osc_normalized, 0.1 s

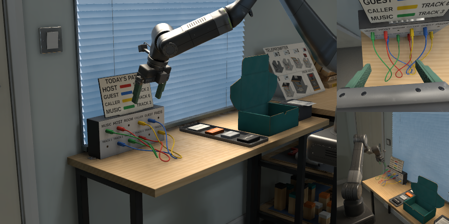R 591 453 228, 38 3 -92, 7 -100 0, 100. Base. Camera -649 1479 552, 72 -65 -23, -67 -74 -1

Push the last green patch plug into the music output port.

[-0.034, -0.027, 0.032, 0.000, 0.000, 0.000, -0.80, 0.000, 0.000, 0.000]
